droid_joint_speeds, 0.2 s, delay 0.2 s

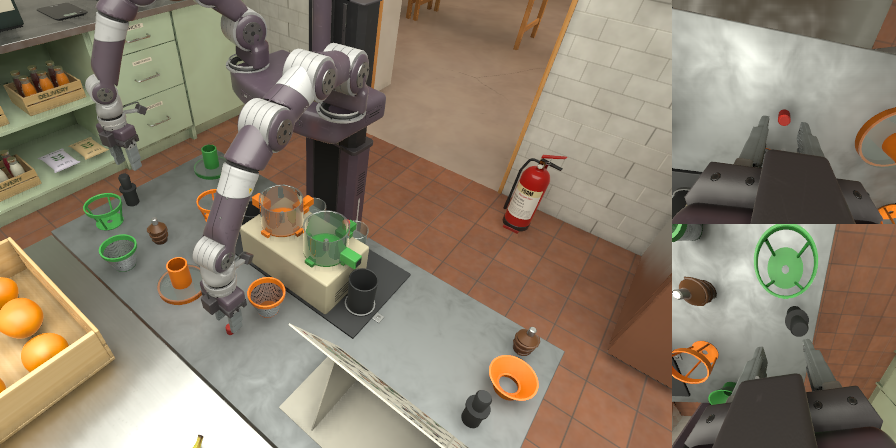R joints 12 39 31 85 0 26 -30, 459 -274 160, -1 0 -100, 31 -95 -1, 52. L joints 12 75 18 49 0 37 -10, 553 298 49, 0 0 -100, 5 -100 0, 42. Torso joints 827. Base. Camera 835 842 903, -56 -47 -68, -67 74 4

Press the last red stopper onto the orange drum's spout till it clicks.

[0.00, 0.00, 0.00, 0.00, 0.00, 0.00, 0.00, 0.44, 0.00, 0.15, -0.05, -0.12, 0.00, 0.01, 0.00, 0.55, 0.000, 0.000, 0.000, 0.00]
